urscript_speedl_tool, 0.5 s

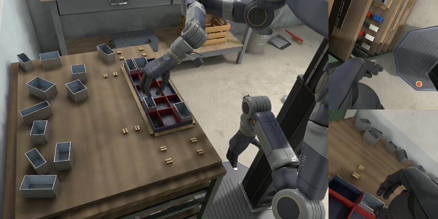R 0 589 682, -12 99 -8, -91 -15 -38, 19, tips 15 30 124, 23 63 125, 6 65 125, -10 41 63, -22 39 56. L 361 757 557, 63 76 -11, 77 -64 0, 96, tips 15 12 123, 21 -106 124, 4 -106 125, -13 -107 122, -28 -104 102. Base. Camera 1576, 5 70 71, 100 -6 0

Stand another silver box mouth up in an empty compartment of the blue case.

speedl(in_tool([0.000, 0.002, -0.013, 0.00, 0.00, 0.00]), a=5) # right
rq_move(207) # right
set_thumb([0.000, 0.000, 0.000]) # right
set_index([0.000, 0.000, 0.000]) # right
set_middle([0.000, -0.002, 0.001]) # right
set_ring([0.000, -0.002, 0.003]) # right
set_little([0.002, -0.001, 0.005]) # right
speedl(in_tool([0.000, 0.000, 0.000, 0.00, 0.00, 0.00]), a=5) # left
rq_move(0) # left
set_thumb([0.000, 0.000, 0.000]) # left
set_index([0.000, 0.000, 0.000]) # left
set_middle([0.000, 0.000, 0.000]) # left
set_ring([0.000, 0.000, 0.000]) # left
set_little([0.000, 0.000, 0.000]) # left
set_base([0.000, 0.000, 0.000])
